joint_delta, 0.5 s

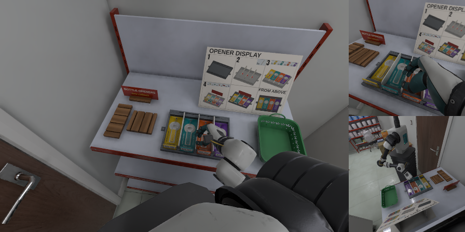R joints -41 25 132 -6 -43 76, 304 -281 931, 37 38 -85, 79 -61 7, 18, tips 15 31 124, 24 63 126, 6 64 125, -10 41 66, -21 39 59. Torso joints 446. Base. Head -27 53. Camera 53 -39 1540, 53 -27 -80, -46 -89 0

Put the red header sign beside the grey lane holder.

R816354367602357295500t500501500i500499499m500500500r500500500l500500500 B500500500
